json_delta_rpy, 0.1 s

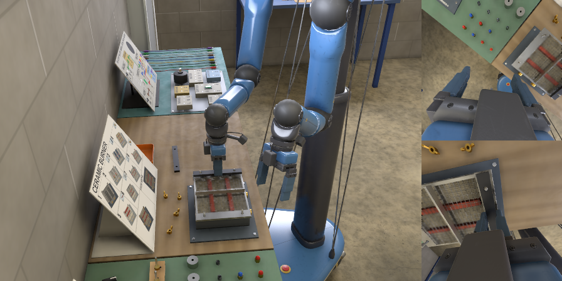R 397 123 919, -1 0 -100, -28 -96 0, 21. L 344 419 1050, 24 18 -96, 20 -97 -13, 94. Base. Camera 826 1230 1841, -29 -78 -56, -93 36 -2

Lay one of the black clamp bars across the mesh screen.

{"right": {"position": {"x": 0.2, "y": 0.1, "z": -1.5}, "grip": 0.00}}
